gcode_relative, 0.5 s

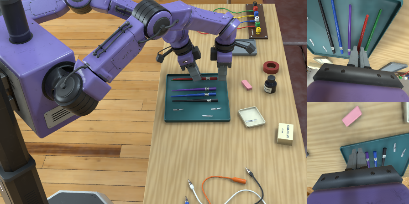R 623 -269 46, -2 2 -100, -70 -72 0, 6. L 558 -207 46, 26 -25 -93, 69 72 0, 8. Camera -335 -1138 1074, 45 60 -66, 77 -64 -6

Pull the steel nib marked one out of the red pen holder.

T1 G91 G1 X11.4 Y-11.4 Z0.3 A0.0 B0.0 C0.0 S0.0
T2 G91 G1 X0.2 Y0.7 Z0.1 A0.0 B0.0 C0.0 S0.0
